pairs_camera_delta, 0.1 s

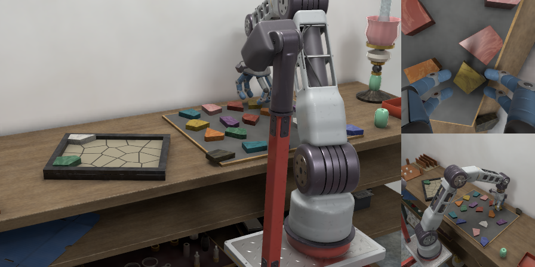R 184 -115 1825, -1 93 38, -66 -29 69, 57, tips 19 -36 137, 18 37 137, -18 37 137, -18 -37 137. Camera 620, 1 -93 -38

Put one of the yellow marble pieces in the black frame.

position x=+2 y=+12 z=+6 rotation rx=-0.2 ry=+0.3 rz=+0.6 grip=-9 thumb thumb_x=+0 thumb_y=+5 thumb_z=-6 index index_x=+0 index_y=-4 index_z=-7 middle middle_x=+0 middle_y=-4 middle_z=-7 ring ring_x=+0 ring_y=+4 ring_z=-7
